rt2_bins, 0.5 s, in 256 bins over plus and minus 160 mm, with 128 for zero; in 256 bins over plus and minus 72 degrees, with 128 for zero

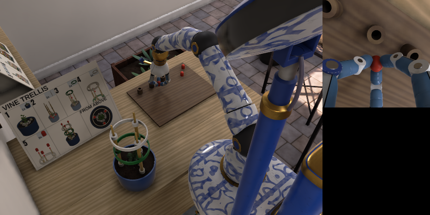R 668 -81 52, 14 -2 -99, -1 -100 2, 12, tips 0 -15 144, 12 7 144, -11 6 144. Base. Camera -258 543 1101, 56 -38 -74, -60 -80 -5

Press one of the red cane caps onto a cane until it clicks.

0 124 131 138 128 128 129 255 128 129 127 128 128 127 129 127 127 128 128 128
